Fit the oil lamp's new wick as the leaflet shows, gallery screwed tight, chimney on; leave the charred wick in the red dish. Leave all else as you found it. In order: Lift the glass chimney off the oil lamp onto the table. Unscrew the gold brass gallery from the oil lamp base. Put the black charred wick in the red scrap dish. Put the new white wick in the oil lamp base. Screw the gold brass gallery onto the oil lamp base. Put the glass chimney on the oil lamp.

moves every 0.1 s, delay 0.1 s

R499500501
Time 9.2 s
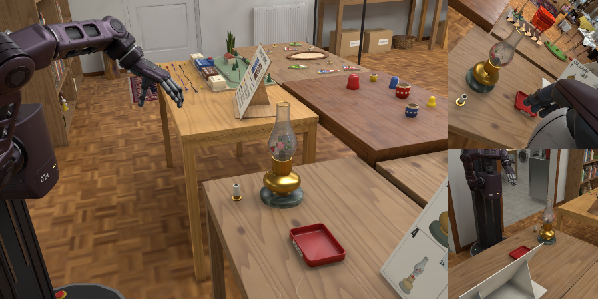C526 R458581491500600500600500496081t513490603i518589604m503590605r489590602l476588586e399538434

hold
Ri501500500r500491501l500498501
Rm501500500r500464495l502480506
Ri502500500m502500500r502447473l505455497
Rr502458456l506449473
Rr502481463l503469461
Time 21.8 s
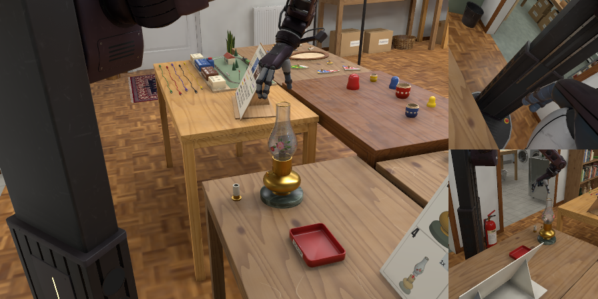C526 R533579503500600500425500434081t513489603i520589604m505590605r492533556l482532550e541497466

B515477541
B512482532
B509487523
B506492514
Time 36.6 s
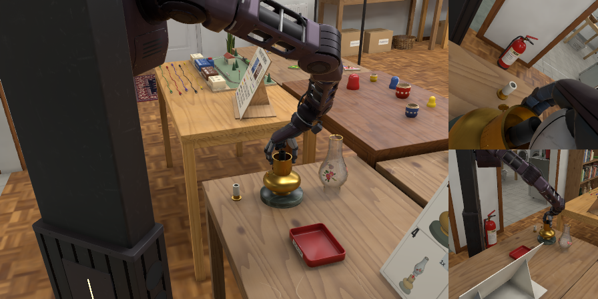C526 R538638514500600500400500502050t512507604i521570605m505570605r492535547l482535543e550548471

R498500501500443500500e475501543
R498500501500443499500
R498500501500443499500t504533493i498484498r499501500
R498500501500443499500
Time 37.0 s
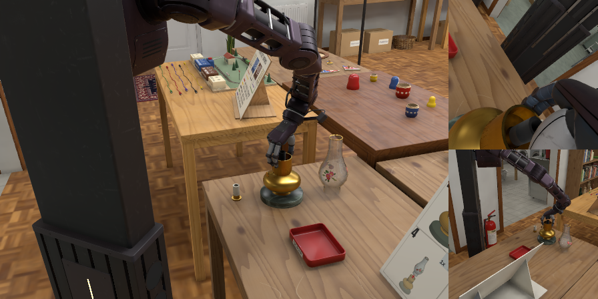C526 R538638514500600501428500431050t512507604i521570605m505570605r492535547l482535543e541548487

R498500501500443499500
R498500501500443499500
R499500501500442500500e496485514
R499500501500443500500
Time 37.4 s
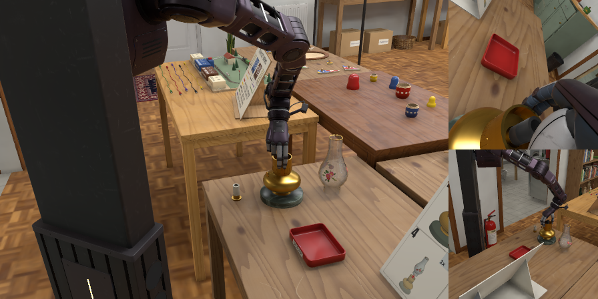C526 R538637514500600500498500400050t513508605i520571605m505570605r491536547l482535543e537545493

R499500501500443500500e501486507
R498500501500443500500
R499500500500443500500e506490500
R499500500500444500500e511495491
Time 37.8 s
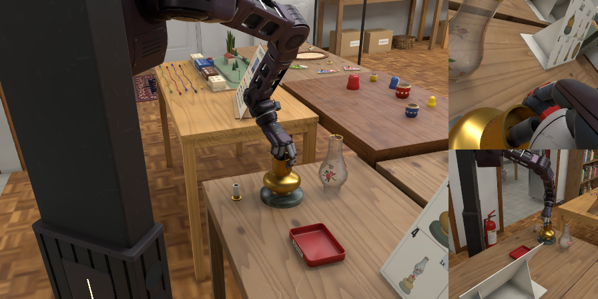C526 R539637514500600500570500428050t513508605i520571605m505570605r491536547l482535543e537539497

R499500500500444500500e515498484
R498500500501455500500e514500483
R498500501501475500500
hold
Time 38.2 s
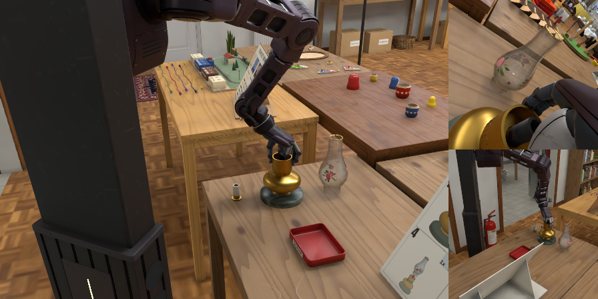C526 R539637514500600500600500493050t513508605i520571605m505570605r491536547l482535543e542538492

R498500501
hold
R499500500500500500500
hold
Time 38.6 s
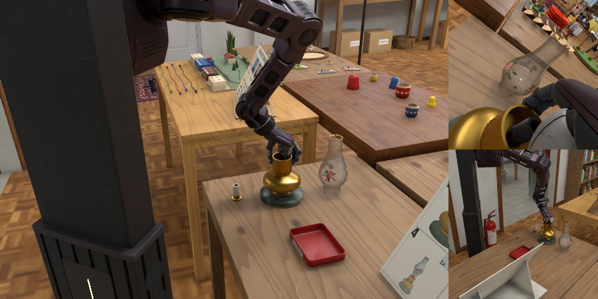C526 R539637514500600500600500501050t513508605i520571605m505570605r491536547l482535543e543538491

hold
Rt501532493i498483498
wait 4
Rt502531493i499484498
Rt500515499i499492500m500493499
Rt500499500i500501500m500501500
R498500501t500498500i500502500m500502500
R498500501500501500500t500496500i500504500m500504500
Rt500491499i500508500m500508500r500500501l500499501
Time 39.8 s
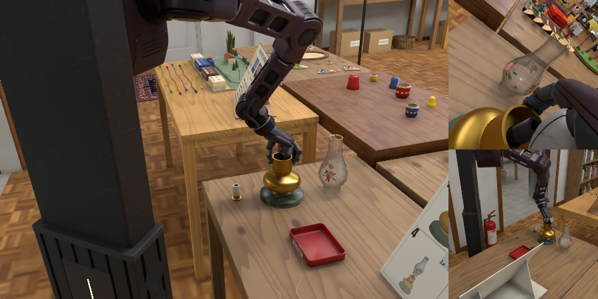C526 R538637515500600500600500500055t512505605i520573605m505573605r491536547l482535543e543538491

R499500500t500494500m500508500r501497503l500499503
Rt500498500i500501500m500502500r500498505l500498505
Rr500499503
Rt500502500r500500502l500500503
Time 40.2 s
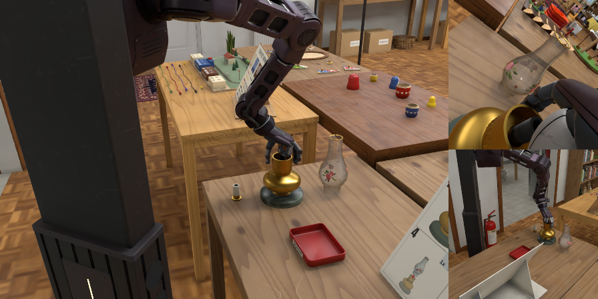C526 R538638515500600500600500500067t512499604i520579605m505579605r492534551l482533546e543538492

Rr500500502l500501502
Rl501500501
Rr500500502l501500501
R499499500500508500500r500500502
R499499500500522500500l500500501
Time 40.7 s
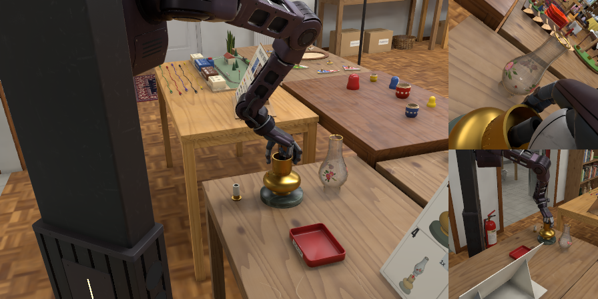C526 R538637515500600500600500499064t512501604i520578605m505578605r492534554l482533549e543538491

R499500500500537499500
R499500500500548499500
R499500499500554500500e491509505
R499499500500555500500
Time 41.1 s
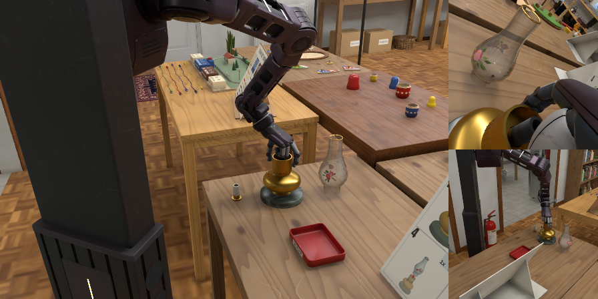C526 R539638515500600500586500449064t512501604i520578605m505578605r492534555l482533550e541541492

R499499500500555500500e491504508
R499499500500555500500
R499499501500555500500e494505503
R499500499500556501500
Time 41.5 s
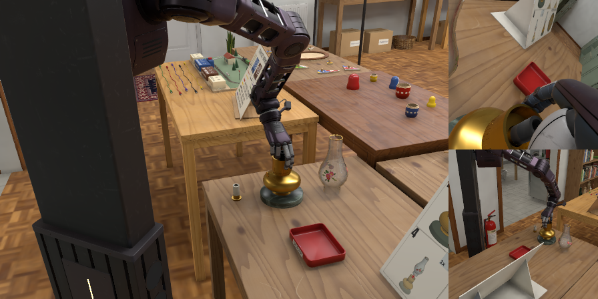C526 R539637515501600500526500404064t512501604i520578605m505578605r492534555l482533550e537543494

R499499500500555500500
R499499499500554500500
R499499500500555500500
R499500500501556501500
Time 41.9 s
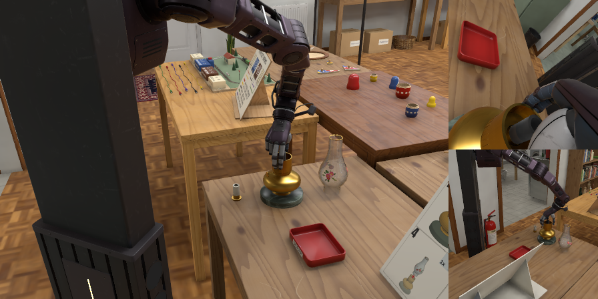C526 R538637515501600500452500412064t512501604i520578605m505578605r492534555l482533550e537547492

R499499499501555501500
R500499499500555500500
R499499499500555500500e524493464
R499499499500556500500
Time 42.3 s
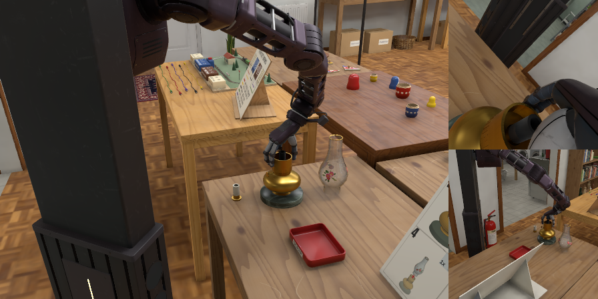C526 R539638515500600499405500470064t512501604i520578605m505578605r492534555l482533550e544548481

R499499499501555500500
R498499499501555500500
R498499499501555500500
R498499499501556500500
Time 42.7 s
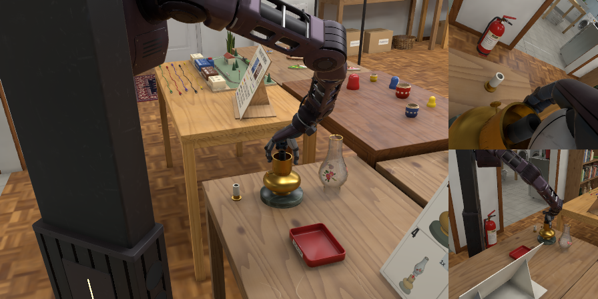C526 R539638515500600499410501544064t512501604i520578605m505578605r492534555l482533550e553545466

R498499499501556500500
R497499500501555500500
R497499500501542500500
R497499499501521500500
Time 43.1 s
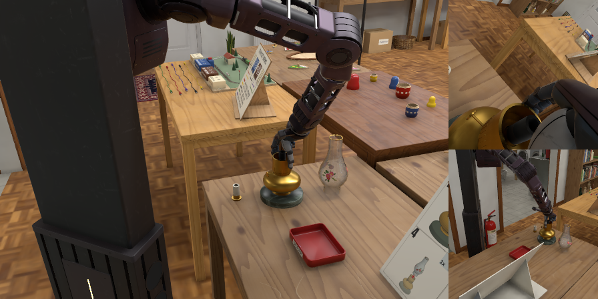C526 R539638515500600500457500590064t512501604i520578605m505578605r492534555l482533550e557540456

R498499499
R499499499500500500500
hold
hold
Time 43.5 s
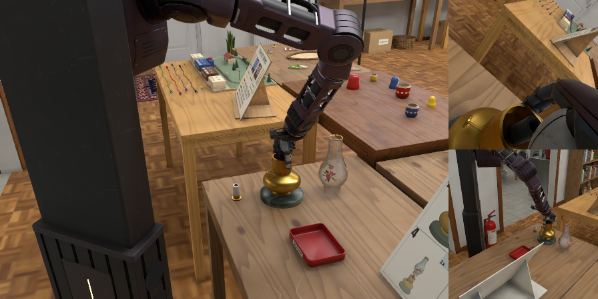C526 R539637514500600500475500597064t512501604i520578605m505578605r492534555l482533550e558539456

hold
Rt500501500m501499500
Rt500505500i500496500m501495500
Rt500505500
Rt500505500i500496500m500495500
Rt500501500i500496500m500495500
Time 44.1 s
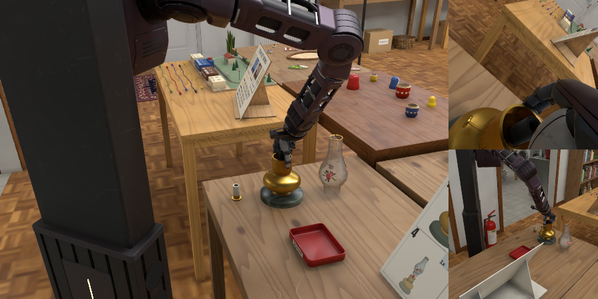C526 R539637514500600500475500597057t513504604i520574605m506574605r492534555l482533550e558539457

Rt500499500i500496500m500495500
Ri501500500m499500500
Rt500507500i500499500m500498499
Rt501513500i500497500m500496499r500500498l500500498
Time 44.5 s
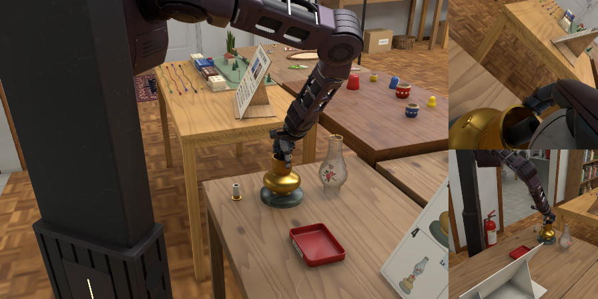C526 R539637515500600500475500597056t512504604i520572605m505572606r492534555l482533550e558539457

Rt501517499i499494500m500494499l501500498
Rt501514499r500500497
R498499502500486499500t500514499i499493500m500492499l501500498
R498499502500464499500r500500498
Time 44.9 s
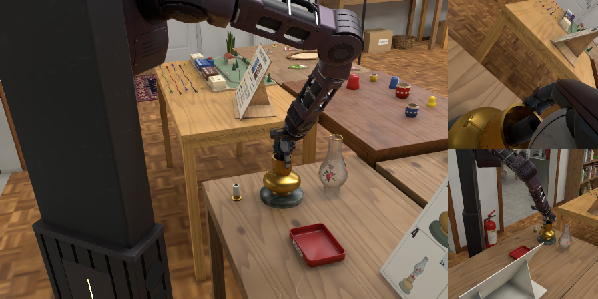C526 R539637514500600500474500597052t513507604i520572605m505571605r492534553l482533548e558539457

R498499501500448500500t500515499m500493499r500500498l500500498
R499499500500441500500r500500498l500500498e491515517
R499499500500440500500
R499499501500441500500r500500498l500501498
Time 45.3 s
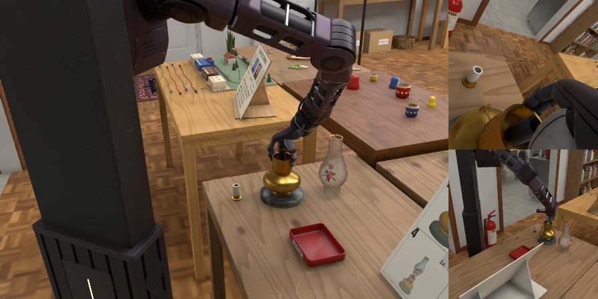C526 R538638514500600500424500565052t513506605i519571606m505571605r492534551l482533546e555543458

R499500500500440500500
R499500500500441499500
R499500500500441499500t499514499r500501499l500501499
R499500500499441499500
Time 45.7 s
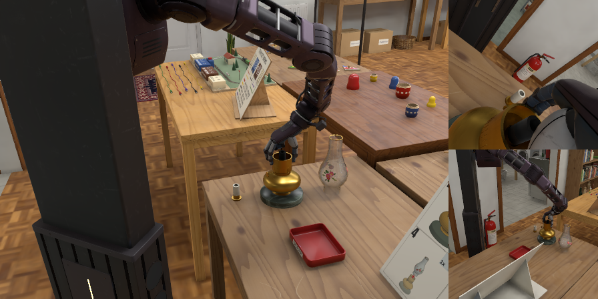C526 R538637515500600501402500481052t513507605i519572606m505571605r492534549l482534544e548547474

R499500500499440499500e475500539
R499500500500441499500
R499500500500440499500t499514499i500493500r500501499e485490527
R499500500500441499500
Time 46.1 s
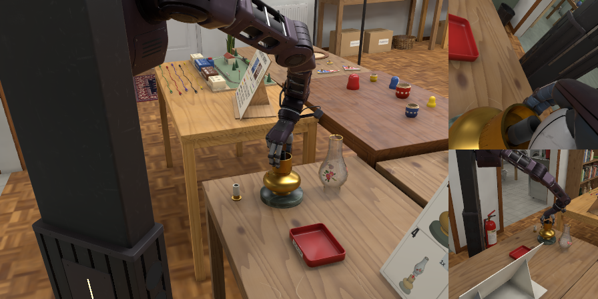C526 R538637514499600501438500421052t513507605i519572606m505571605r492534548l482535543e539548489

R500500500500440499500
R500500500500441499500
R500500500500440499500
R499500500500440499500
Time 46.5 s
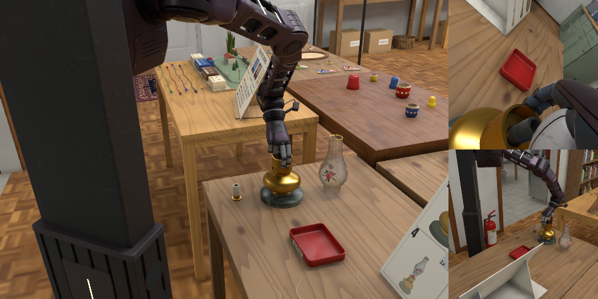C526 R539637514500600500524500403052t511507604i520572606m505572605r492535547l482535543e536543496

R499500500500441500500
R499500500500442500500e508492496
R500500500500441500500e515498485
R500500500501442500500e519502477
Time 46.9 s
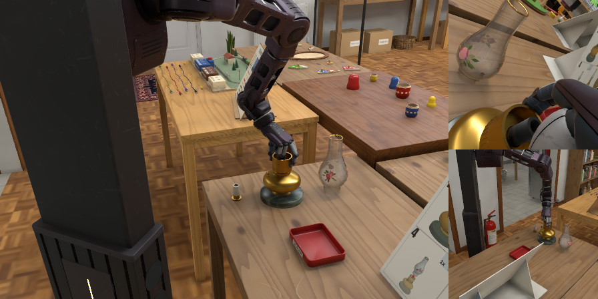C526 R538637514500600499588499452052t511507604i520572606m505572605r492535547l482535543e537537498

R499500500501456500500e516502479
R499500500501478500500
hold
Rt502514499r499501500
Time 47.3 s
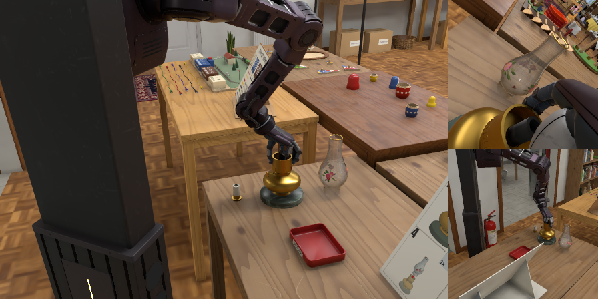C526 R539637514500600500600500500052t511507604i520572606m505571605r492535547l482535543e543538491

R499500501500500500500
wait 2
Rt501510500i500495500m500495500
Rt500503500i500499500m500498500
Rt500499500i500501500m500501500
Rt500497500i500503500m500503500
Rt500495500i500505500m500505500
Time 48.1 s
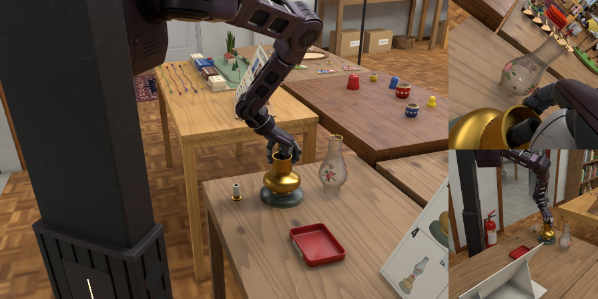C526 R539637514500600500600500500055t511505604i520573606m505573605r491536547l482535543e543538491

Ri500504500
Rt501497500i500502500m500503500r500500501l500499502
Rt501499500r500500503l500499503
Rt501500500r500499503
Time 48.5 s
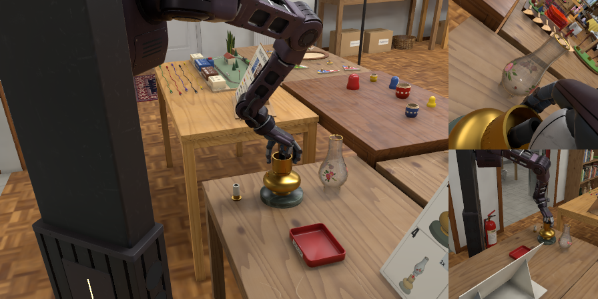C526 R538637515500600500600500500063t511501605i520577606m505577605r491536548l482534544e543538491

Rr501497504l501498503
R499500500500503500500i500501500r500498504l501499503
R499500500500515500500r500499503l501499502
R499499500500530500500l500500501
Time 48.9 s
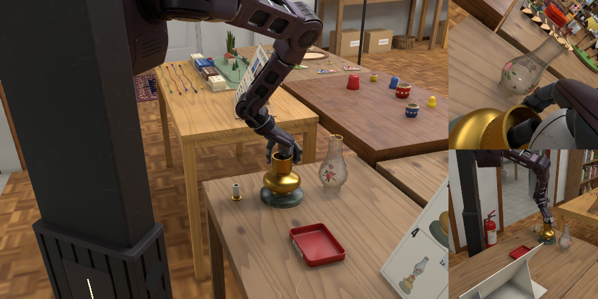C526 R539637515500600500600500497064t512501605i520577606m505577605r492533553l482533548e543538491

R499499500500544500500r500500502l500500501
R499500499500551500500l500500501e491510505
R499500499500555500500e490507508
R499499499499556500500l500500501e489504511
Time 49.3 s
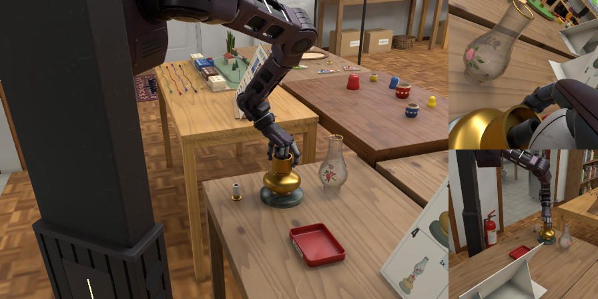C526 R539637514500600500581500441064t512501605i520578606m505578605r492533555l482532549e541541492

R498499500499555500500
R498499500500555500500e494506503
R499500499500555500500
R500499501500556500500
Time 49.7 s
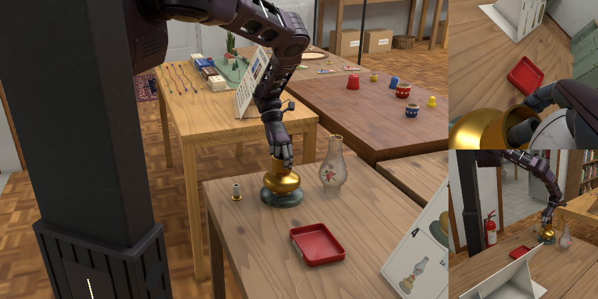C526 R539637514500600500517500401064t512501605i520578606m505578605r492533555l482532550e537544494

R499499499500555500500
R499499499500554500500e507504489
R499500499500554500500
R500499501501555500500
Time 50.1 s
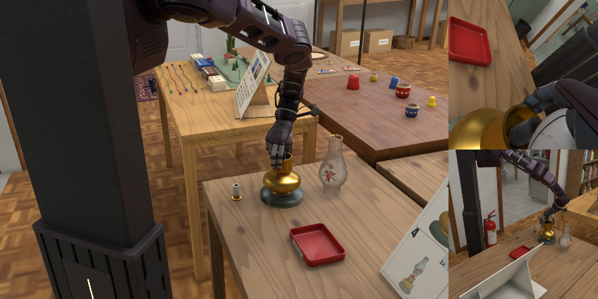C526 R539637514501600500444500417064t512501605i520578606m505578605r492533555l482532550e538547491

R499499500501556500500
R499499499501555501500
R499499498500555501500
R499499498500555500500
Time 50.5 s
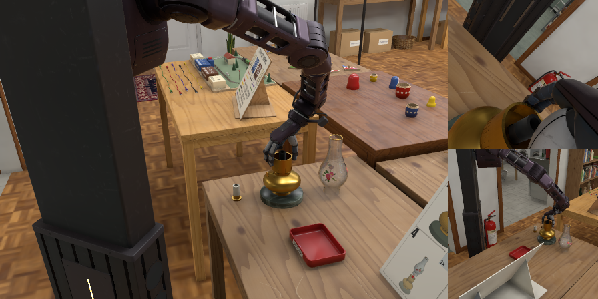C526 R539637515500600500402500479064t512501605i520578606m505578605r492533555l482532550e546547480

R499499499501556500500
R498499499501555500500
R498499499501555500500e514488465
R498499499501555500500
